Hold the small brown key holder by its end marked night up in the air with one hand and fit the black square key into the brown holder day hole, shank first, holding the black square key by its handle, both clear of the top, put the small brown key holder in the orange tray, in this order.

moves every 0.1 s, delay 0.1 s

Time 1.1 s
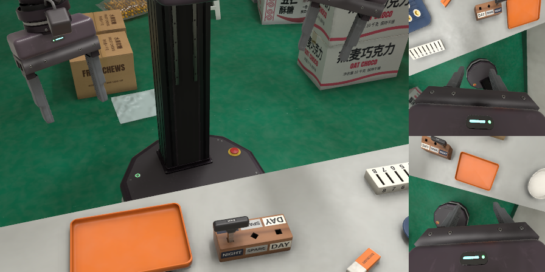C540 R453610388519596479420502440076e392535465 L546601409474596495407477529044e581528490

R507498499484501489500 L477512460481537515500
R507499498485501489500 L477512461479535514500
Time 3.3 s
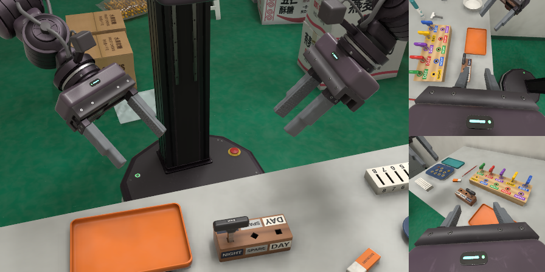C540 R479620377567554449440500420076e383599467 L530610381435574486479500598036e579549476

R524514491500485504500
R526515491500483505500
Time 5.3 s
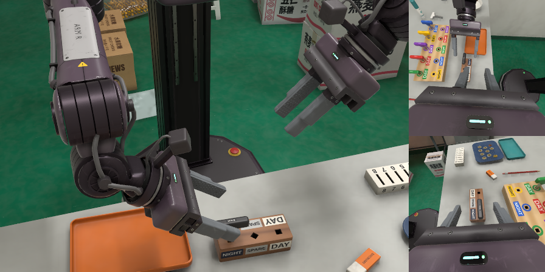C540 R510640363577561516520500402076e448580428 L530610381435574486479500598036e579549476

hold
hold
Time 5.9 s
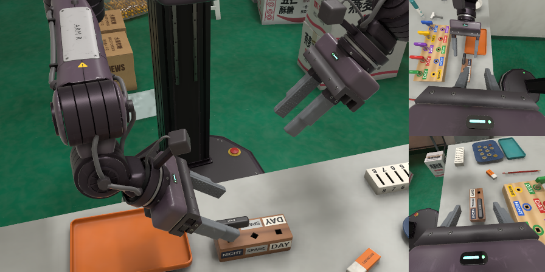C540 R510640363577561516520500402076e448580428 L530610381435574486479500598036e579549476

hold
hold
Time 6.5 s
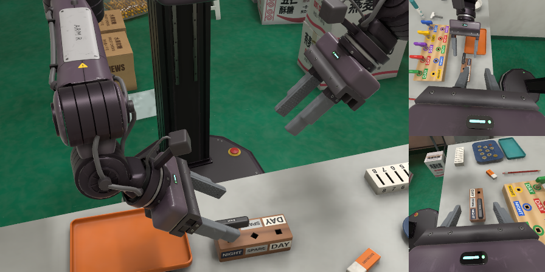C540 R510641363577561516520500402076e447581428 L530610381435574486479500598036e580549477

R503531507e508517502
R504532506e513517503
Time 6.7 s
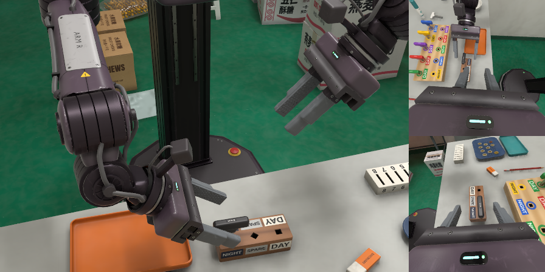C540 R510648364577561516521500402068e447585429 L530610381435574486479500598036e580549477

R505526505e514515503
R504517505e511511503
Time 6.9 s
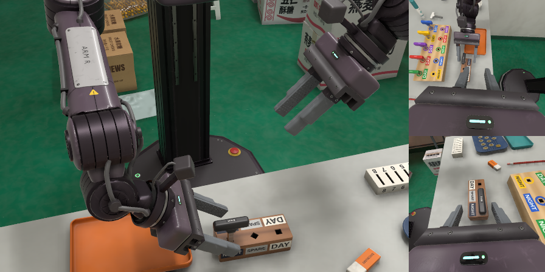C540 R511654364577561516520500402068e448587429 L530610381435575486479500598036e580549477

R503509505
R501502504
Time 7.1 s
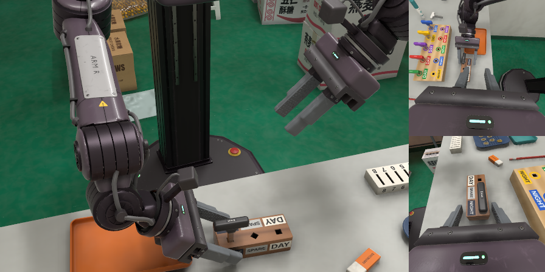C540 R512659365577561516521500402068e450590430 L530610381435574486479500598036e580549477

hold
R500499503
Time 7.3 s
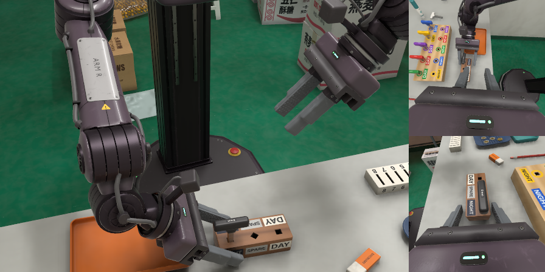C540 R512659365577561516520500402068e451590430 L530610381435574486479500598036e580549477

hold
hold
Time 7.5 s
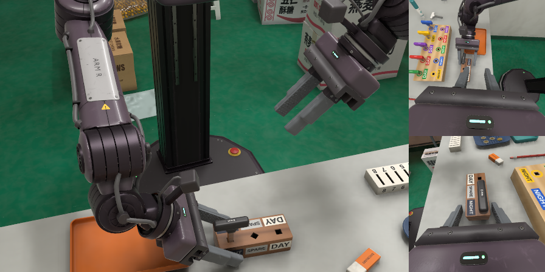C540 R512659365577561516520500402068e451590430 L530610381435574486479500598036e580549477

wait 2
R500498504500500500465
hold
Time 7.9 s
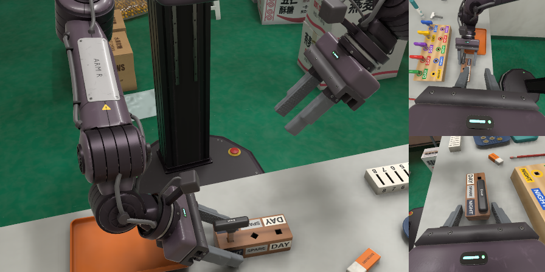C540 R512659365577561516520500402068e451590430 L530610381435574486479500598036e580549477

hold
hold
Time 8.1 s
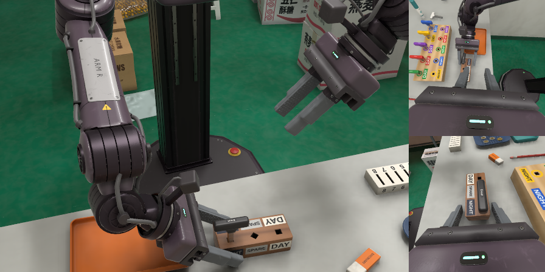C540 R512659365577561516520500402065e451590430 L530610381435574486479500598036e580549477

hold
hold
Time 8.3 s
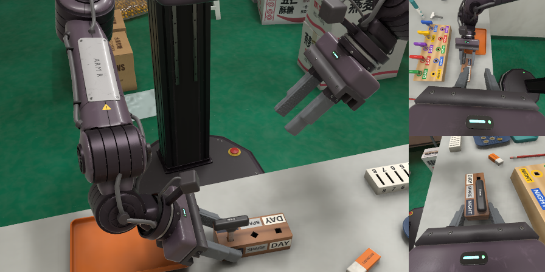C540 R512659365577561516520500402050e451590430 L530610381435574486479500598036e580549477

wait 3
R500495504
R501490505
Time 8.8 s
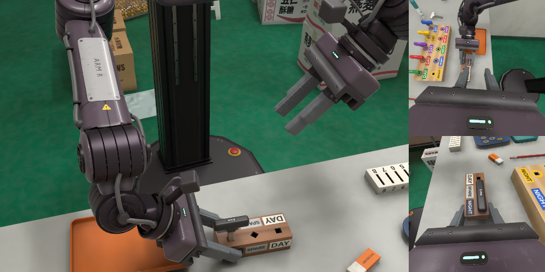C540 R512659365577561516520500402050e451590430 L530610381435574486479500598036e580549477

R502482507499501500500 L499501501
R503476512500501500500e479496498 L497503501
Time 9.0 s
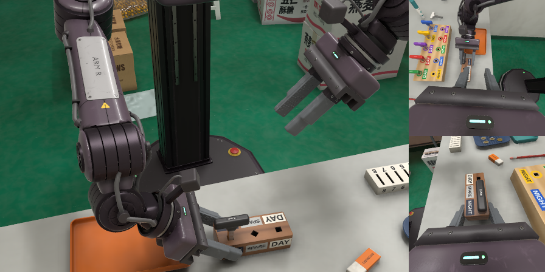C540 R513658365577562516520500402050e450589430 L530610381435574486479500598036e580549477

R506472520e463502501 L494505501
R508469525e459507504 L491507500500501501500
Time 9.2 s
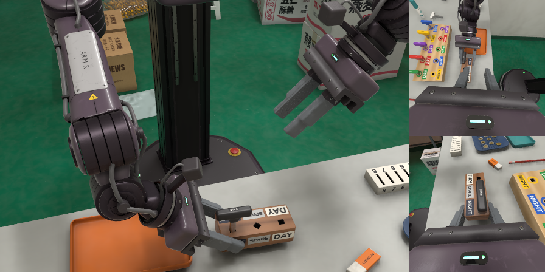C540 R514652367577562515519500402050e439589430 L529611381435574486479500598036e579550476

R509470528 L490509500
R512475530500499499500 L491510500500500500500
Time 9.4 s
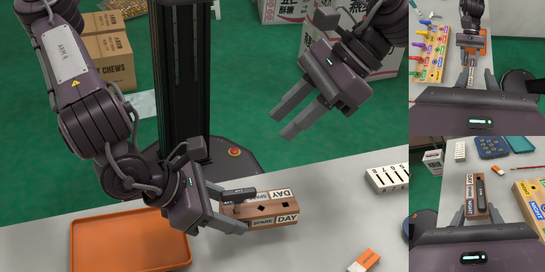C540 R515647371577562515519500402050e434590430 L527612380434574487480500598036e578551475

R511481525 L494508500
R508488518 L496505501
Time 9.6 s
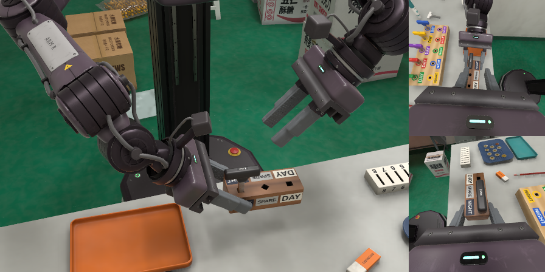C540 R517641377577562515519500402050e427592432 L525615380434574487480500598036e577552474

R504494510500500500500
L500500501
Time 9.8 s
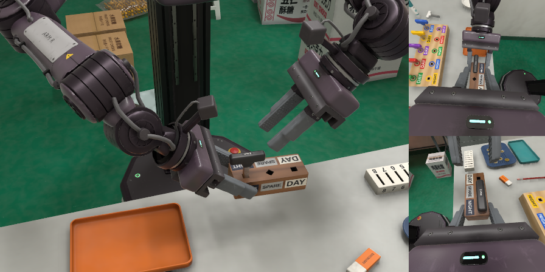C540 R519639381577562515519500402050e424593433 L524616380434574487480500598036e576553474

hold
hold
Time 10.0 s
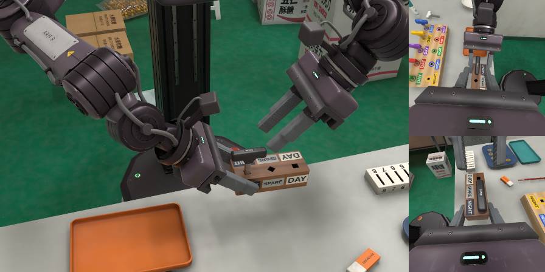C540 R519639381577562515519500402050e424593433 L524616379434574487480500598036e576553473

R501498502
hold
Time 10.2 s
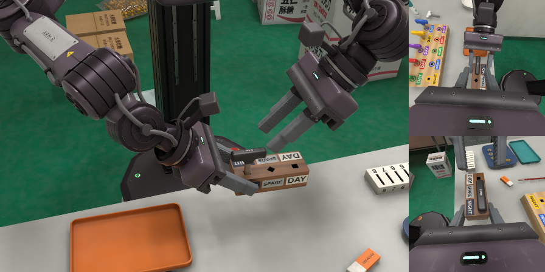C540 R519639381577562515519500402050e424593433 L524616379434574487480500598036e576553473

R501498503
R501497504
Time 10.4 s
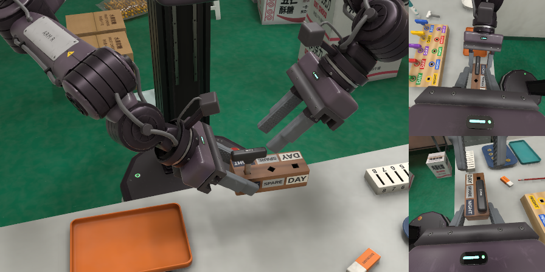C540 R519639381577562515519500402050e424593433 L524616379434574487480500598036e576553473

R501497503500500499500
hold
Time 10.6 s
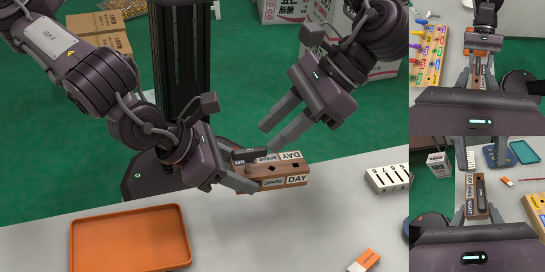C540 R519638382577562515519500402050e423594433 L524616379434574487480500598036e576553473

hold
L496504503500500500494
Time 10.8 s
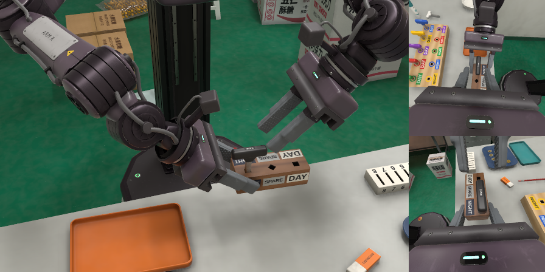C540 R519638382577562515519500402050e423594434 L524616379434574487480500598036e576553473

L490510503
L485516502
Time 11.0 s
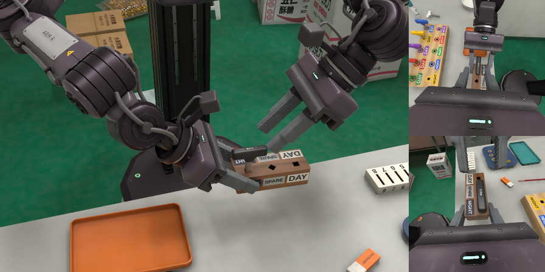C540 R520638382577562515519500402050e423594434 L523617379434574487480500598036e576554473

L482518500499500500500
L485515500
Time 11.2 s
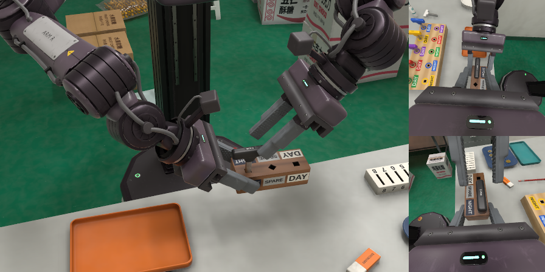C540 R520638382577562515519500402050e423594434 L519622379434574487480500598031e573557472

L491510501
L497504501
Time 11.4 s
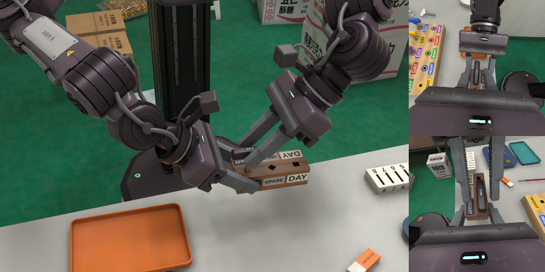C540 R519638382577562515519500402050e423594434 L516625379434574487480500598030e573558471

hold
hold
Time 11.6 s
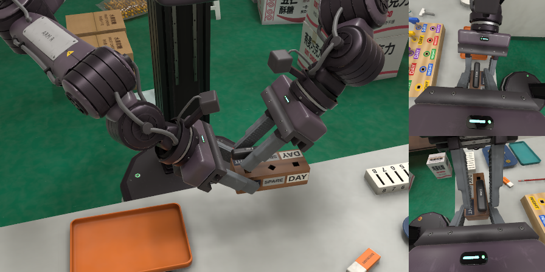C540 R519638382577562515519500402050e423594434 L515626379434574487480500598030e572559471

L501499502500500500470
hold
hold
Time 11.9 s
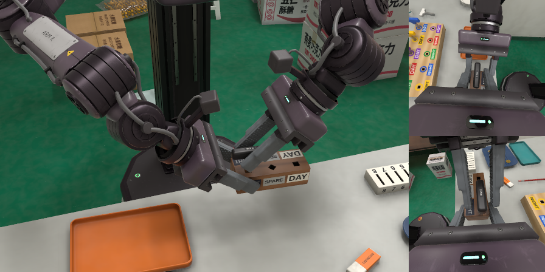C540 R519638382577562515519500402050e423594434 L515626378434574487480500598030e572559471

L500499503
hold
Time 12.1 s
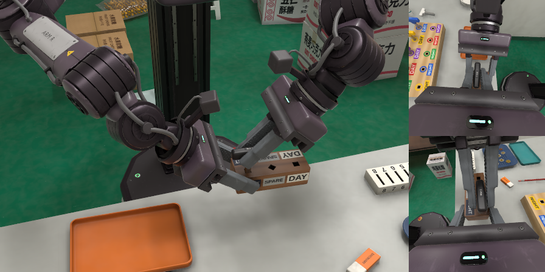C540 R519638382577562515519500402050e423594434 L515626378434574487480500598013e572559471

hold
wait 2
L501496502
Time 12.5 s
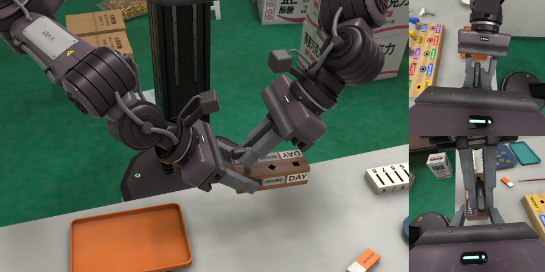C540 R519638382577562515520500402050e423594434 L515626379434574487480500598013e572558471

L501492502
L501485502
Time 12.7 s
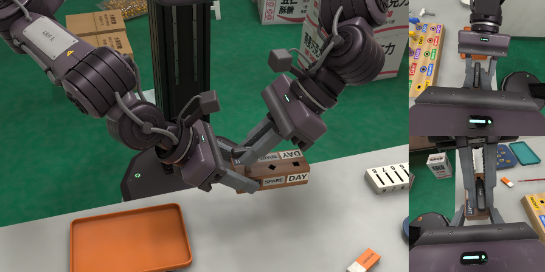C540 R519638382577562515520500402050e423594434 L515625379434574487480500598013e572558471

L501481502
L503479503
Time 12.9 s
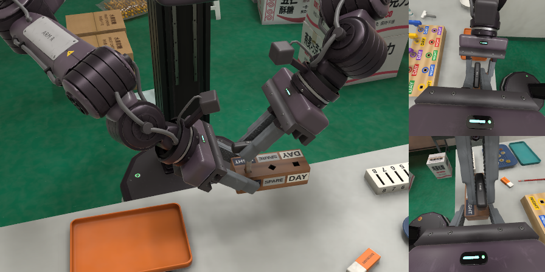C540 R519638382577562515519500402050e423594434 L515622378434574487480500598013e572557471

L508481504
L519486506
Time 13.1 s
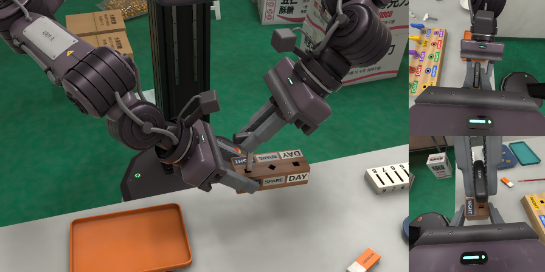C540 R519638382577562515519500402050e423594434 L517616379434574487480500598013e573554472

L530492508
L536497509
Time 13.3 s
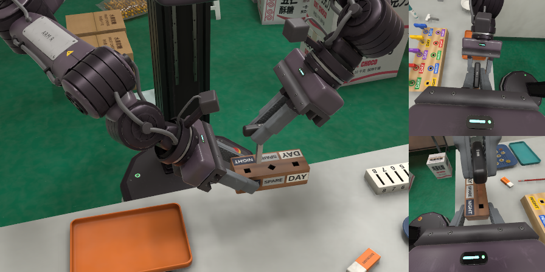C540 R519638382577562515519500402050e423594434 L523615380434574486480500598013e577552474

L536500509
L526504507
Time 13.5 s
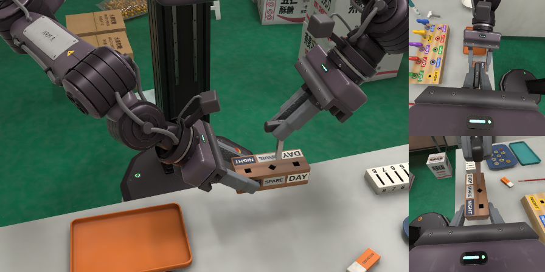C540 R520638382577562515519500402050e423594434 L529615381434574486480500598013e579552475

L514507505
R499499502 L505507503
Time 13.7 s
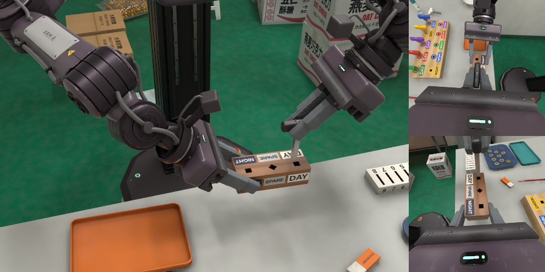C540 R520638382577562515519500402050e423594434 L534616382434574487480500598013e582552477

L502504502
L501501502
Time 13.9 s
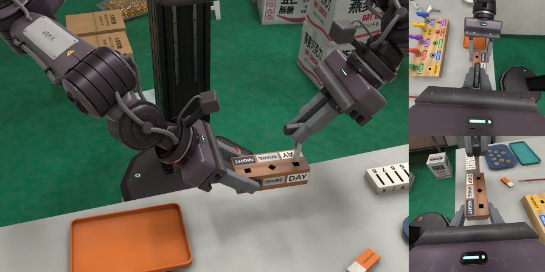C540 R519638382577562515519500402050e423594434 L535618383434574487480500598013e583552477

hold
hold
L500501502
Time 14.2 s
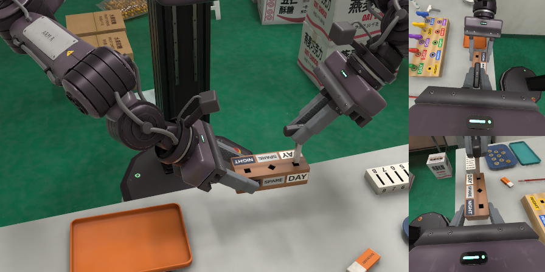C540 R519638382577562515519500402050e423594434 L535618383434574487480500598013e583553477

L500503502
L500502502
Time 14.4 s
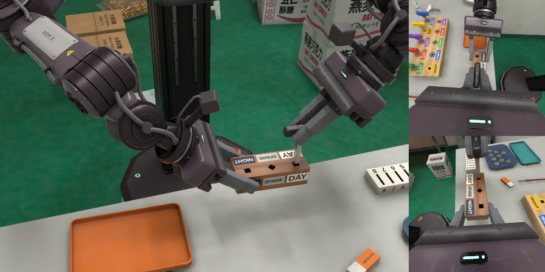C540 R519638382577562515519500402050e423594434 L535619383434574487480500598013e583553477

L500501501
L500502502
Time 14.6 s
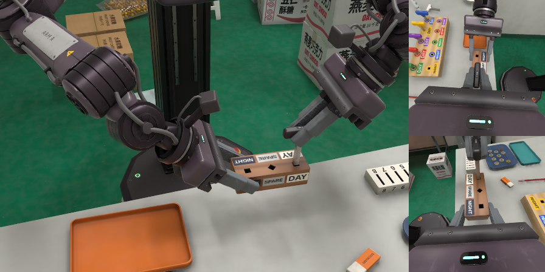C540 R519638382577562515519500402050e423594434 L535619383434574487480500598013e583553477

L501502502
L501503502
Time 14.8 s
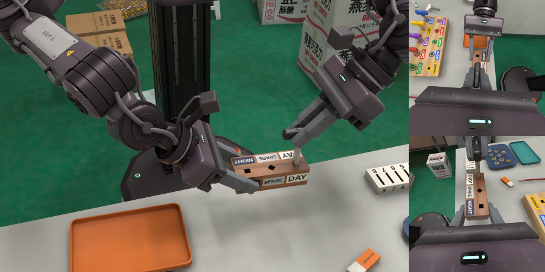C540 R519638382577562515519500402050e423594434 L535620383434574487480500598013e583553476

L500503502
hold
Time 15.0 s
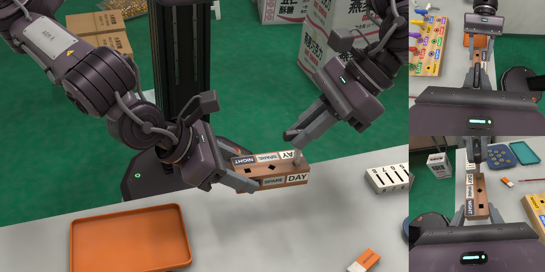C540 R519638382577562515519500402050e423594434 L535621383434574487480500598013e583554476

hold
L500499502
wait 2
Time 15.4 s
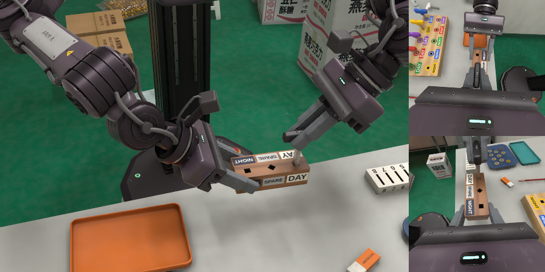C540 R519638382577562515519500402050e423594434 L535621382434574487480500598013e583554476

hold
L500499502
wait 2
L500502502
L500506502
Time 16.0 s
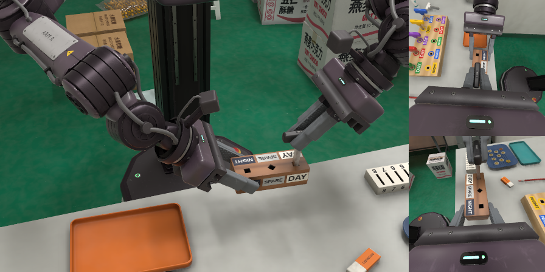C540 R519638382577562515519500402050e423594434 L535621383434574487480500598013e583554476

L500509502
L500509502
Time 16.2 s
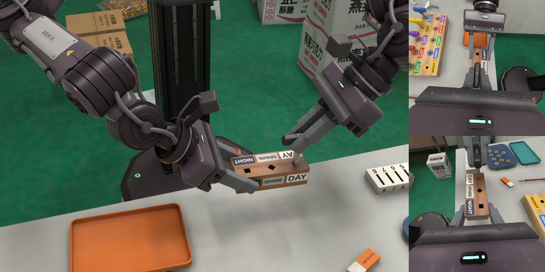C540 R519638382577562515519500402050e423594434 L535624382434574487480500598013e583555476

L500507502
L500505502
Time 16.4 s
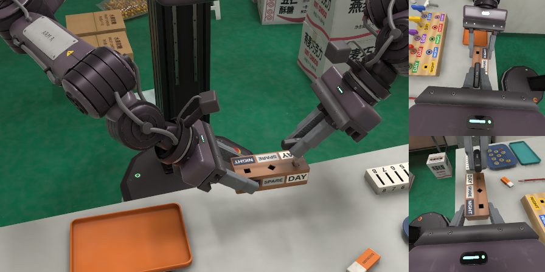C540 R519638382577562515519500402050e423594434 L535625382434574487480500598013e583556476

L500503502
hold
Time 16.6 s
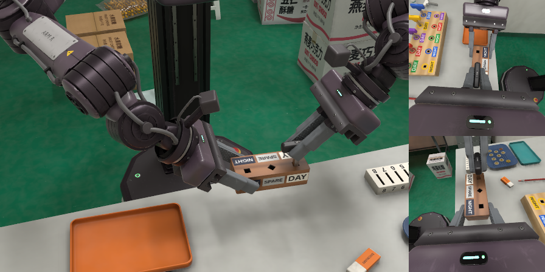C540 R519638382577562515519500402050e423594434 L535626382434574487480500598013e583557475

hold
L500499502500500500524
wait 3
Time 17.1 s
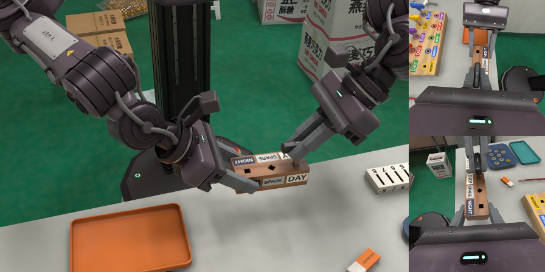C540 R519638382577562515519500402050e423594434 L535626382435574487480500598013e583557475

hold
hold
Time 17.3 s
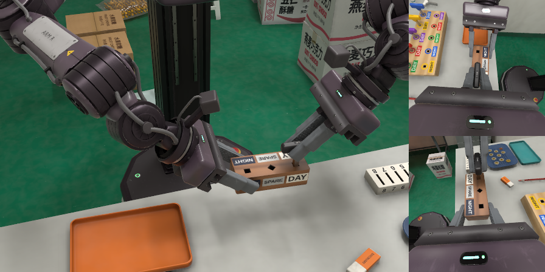C540 R519638382577562515519500402050e423594434 L534626382435574487480500598020e583557475

hold
hold
